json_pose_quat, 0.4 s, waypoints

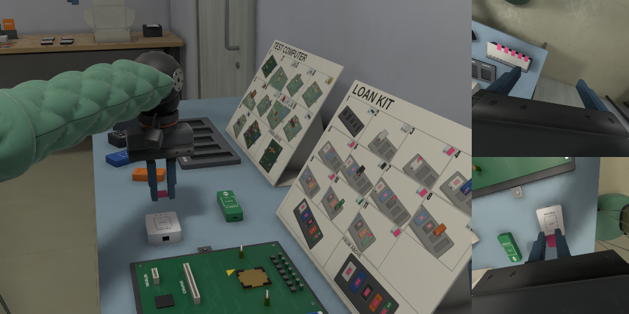R 535 -443 83, 0 0 -100, -99 14 0, 19. L 532 517 359, 0 0 -100, 0 100 0, 110. Camera 322 -1234 466, 38 85 -36, 91 -41 0
{"right": {"position": [0.535, -0.443, 0.083], "rotation": [0.001, -0.656, 0.755, 0.000], "gripper": 0.019}, "left": {"position": [0.532, 0.517, 0.359], "rotation": [0.001, 0.000, -1.000, 0.000], "gripper": 0.110}}

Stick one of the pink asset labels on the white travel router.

{"right": {"position": [0.535, -0.446, 0.084], "rotation": [0.001, -0.649, 0.761, 0.002], "gripper": 0.015}, "left": {"position": [0.532, 0.517, 0.358]}}
